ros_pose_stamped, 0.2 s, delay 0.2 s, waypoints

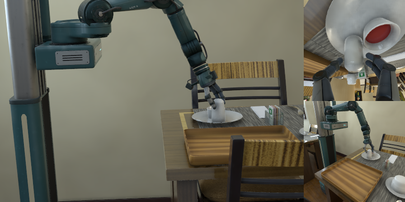R 587 -3 75, 38 -22 -90, 50 87 0, 50, tips 0 -33 122, 10 32 123, -10 31 123. Camera 350 -1763 495, 0 98 -22, 100 -1 -4
pose: {position: {x: 0.5872, y: -0.0030, z: 0.0749}, orientation: {x: 0.251, y: 0.941, z: -0.058, w: 0.219}}
gripper: {position: 0.0499}
thumb: {thumb_x: 0.0000, thumb_y: -0.0328, thumb_z: 0.1220}
index: {index_x: 0.0097, index_y: 0.0316, index_z: 0.1229}
middle: {middle_x: -0.0097, middle_y: 0.0315, middle_z: 0.1230}

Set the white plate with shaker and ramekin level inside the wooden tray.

pose: {position: {x: 0.5744, y: 0.0033, z: 0.0985}, orientation: {x: 0.252, y: 0.941, z: -0.059, w: 0.218}}
gripper: {position: 0.0503}
thumb: {thumb_x: 0.0000, thumb_y: -0.0322, thumb_z: 0.1221}
middle: {middle_x: -0.0097, middle_y: 0.0310, middle_z: 0.1231}
